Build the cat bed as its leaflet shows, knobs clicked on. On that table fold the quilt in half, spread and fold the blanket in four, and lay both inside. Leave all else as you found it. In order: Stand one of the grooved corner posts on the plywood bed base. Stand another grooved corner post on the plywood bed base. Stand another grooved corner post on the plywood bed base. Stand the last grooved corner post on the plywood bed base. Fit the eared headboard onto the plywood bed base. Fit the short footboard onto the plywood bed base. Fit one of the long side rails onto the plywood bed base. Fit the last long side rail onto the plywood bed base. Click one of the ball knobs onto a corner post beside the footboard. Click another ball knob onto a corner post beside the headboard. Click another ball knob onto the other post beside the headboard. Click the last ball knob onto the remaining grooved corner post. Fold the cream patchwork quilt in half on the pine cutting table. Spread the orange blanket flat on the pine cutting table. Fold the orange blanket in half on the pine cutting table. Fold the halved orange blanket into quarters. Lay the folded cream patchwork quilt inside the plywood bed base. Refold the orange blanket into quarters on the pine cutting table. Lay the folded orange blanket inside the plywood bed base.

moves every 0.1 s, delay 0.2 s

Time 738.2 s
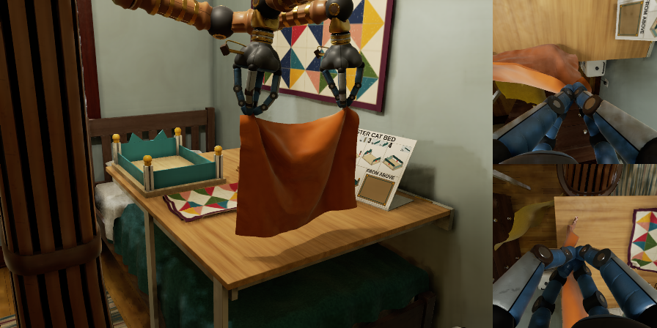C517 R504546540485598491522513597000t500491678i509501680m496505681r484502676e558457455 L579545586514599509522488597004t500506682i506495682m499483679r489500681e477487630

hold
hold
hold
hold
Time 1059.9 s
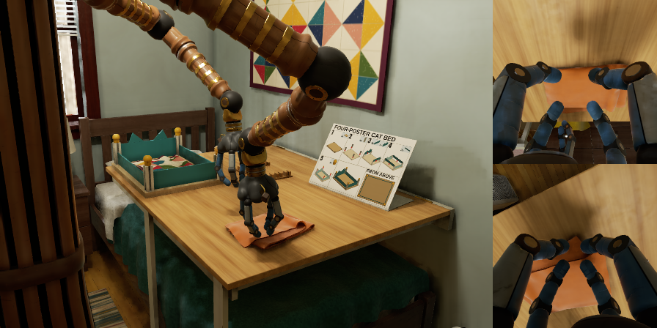C517 R515639548512599500420509559031t500475679i525500679m500525679r474500679e539516465 L496622609511598482524515596062t500541679i541500679m500459679r459500679e419489663

R500491501500515505500
R501491501501513504500
R499493501501511503500
R499495501501508502500
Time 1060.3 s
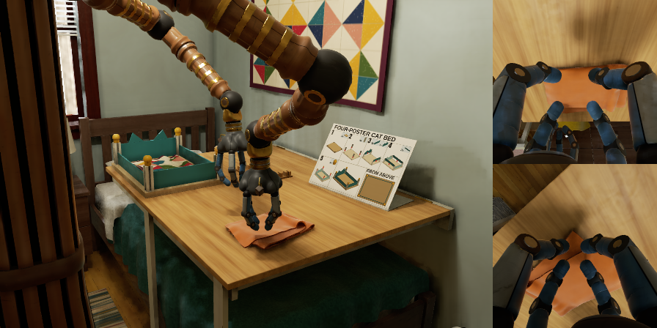C517 R515634549504600499438503579031t500475679i525500679m500525679r475500679e538518460 L496622609511598482524515596062t500541679i541500679m500459679r459500679e419489663

R499497500500505502500
hold
hold
hold
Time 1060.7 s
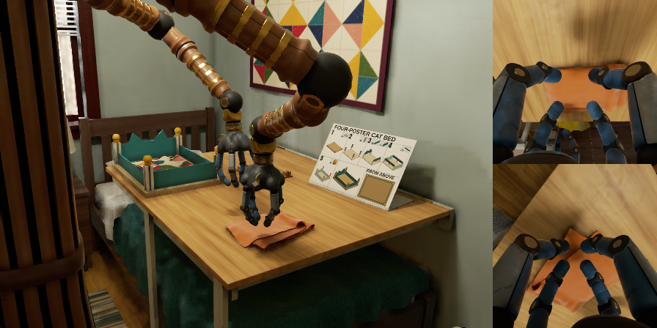C517 R515632550500600499447501585031t500475679i525500679m500525679r475500679e537519458 L496622609511598482524515596062t500541679i541500679m500459679r459500679e419489663

hold
R500502498 L505501496t500504500i504500500m500496500r496500499
R501504498 L511503493501500501500t500505500i505500500m500495500r495500499
R502506498 L517505490502500501500i505500500
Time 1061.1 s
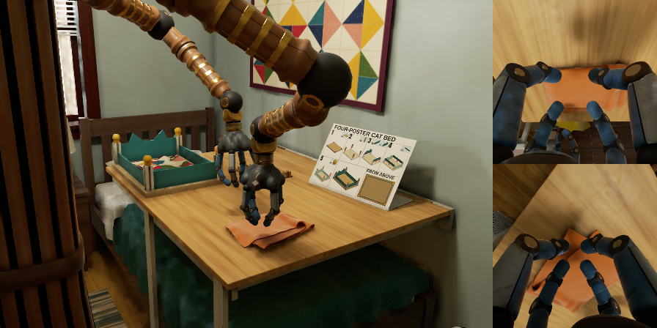C517 R515632550500600499447501585031t500475679i525500679m500525679r475500679e537519458 L497622608511598482524515596064t500542679i541500679m500459679r458500679e420489663

R502507498 L523506488503500501500
R503508497501501500500 L528507485503500502500e535505481
R503509497 L531507483504500502500e539505477
R503510497 L532507482504500502500e538507475
